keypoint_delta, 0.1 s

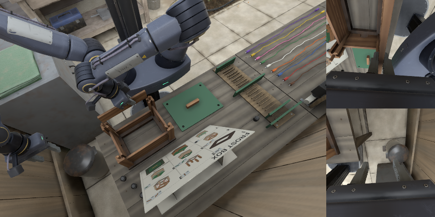R -494 576 122, 0 100 0, -84 0 -54, 56. L -179 544 326, 29 94 19, -54 0 84, 8. Base. Camera 777, -8 88 46, 100 9 0

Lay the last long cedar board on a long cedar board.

R500500500500500500500500500 L500506500504500494496500507 B500500500
